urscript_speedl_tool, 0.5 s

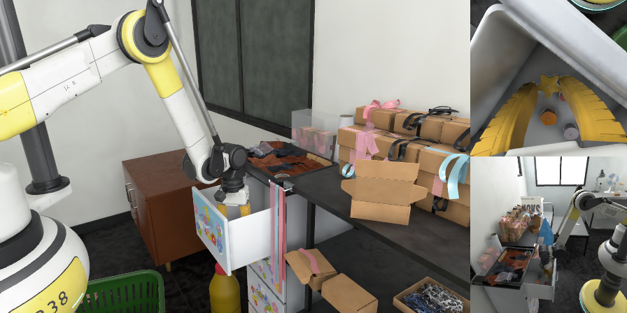R -30 555 817, -2 99 -10, -97 1 26, 37. Camera 606, -2 33 94, 100 5 0

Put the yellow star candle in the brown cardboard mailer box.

speedl(in_tool([0.014, -0.003, -0.205, 0.05, -0.07, -0.18]), a=5)
rq_move(252)
